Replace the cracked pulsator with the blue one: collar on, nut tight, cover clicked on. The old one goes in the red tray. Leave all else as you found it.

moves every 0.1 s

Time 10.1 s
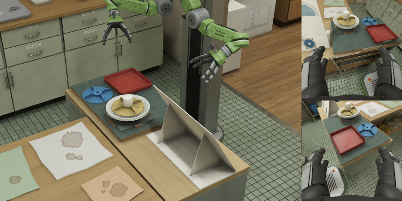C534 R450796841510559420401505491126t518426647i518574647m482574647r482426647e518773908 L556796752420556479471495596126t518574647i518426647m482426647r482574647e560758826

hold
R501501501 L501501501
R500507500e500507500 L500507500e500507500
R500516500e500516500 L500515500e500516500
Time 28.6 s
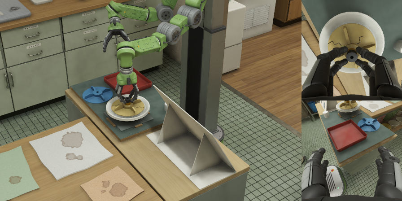C534 R451807841510559420401505491126t518426647i518574647m482574647r482426647e518784908 L469811715500600500596500527018t519517647i518483646m482482647r482517647e519754773

L501499501500563500500
L501499501500563500500
L500499501500563500500
L500499501500563500500
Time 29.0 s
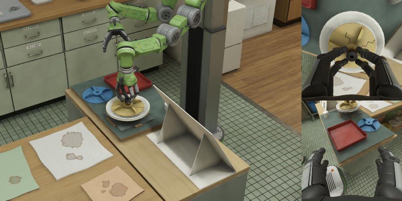C534 R451807841510559420401505491126t518426647i518574647m482574647r482426647e518784908 L469811715500600500575500433018t519517647i518483646m482482647r482517647e519756773

L501499502500563500500
L501499501499563500500
L501499501499563500500
L501499501500564500500
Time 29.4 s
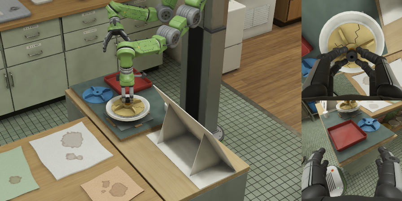C534 R451807841510559420401505491126t518426647i518574647m482574647r482426647e518784908 L469811715500600500495500400018t519517647i518483646m482482647r482517647e519758773

L500499501500563500500
L500499501500563500500
L500498501499563500500t500494500i500505500m500506500r500495500
L501499501500563500500
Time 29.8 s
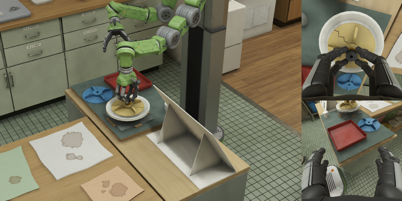C534 R451807841510559420401505491126t518426647i518574647m482574647r482426647e518784908 L469811714500600500419500441013t519514647i518485646m482485647r482515647e519759773

L501500502500550500500t500494500m500506500r500494500
L501499501500526500500t500498499m500503499r500498499
Lt500494497i500509497m500509496r500491496
L501499501500501500500t499491496i500514494m500513494r500487494
